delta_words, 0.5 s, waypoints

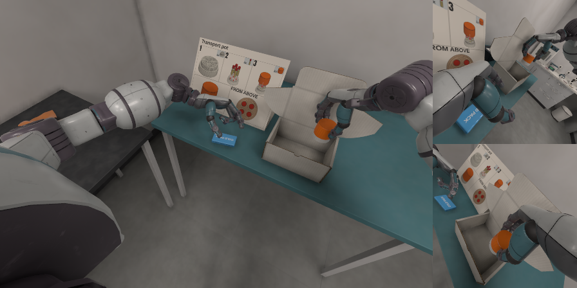R 355 467 461, -1 100 -1, -7 1 100, 48, tips 21 22 153, 34 91 155, 8 91 155. L 50 551 530, 41 48 -77, -88 -2 -48, 49, tips 22 -11 153, 21 -105 155, 9 -54 93. Base. Head 29 50. Camera 674, 0 77 64, 100 0 0

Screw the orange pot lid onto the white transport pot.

R right 1 down 16 tipaway 0 close 15t502535491i497480495m501484495 L right 0 open 1t500500500i500500499m500500500 B500500500
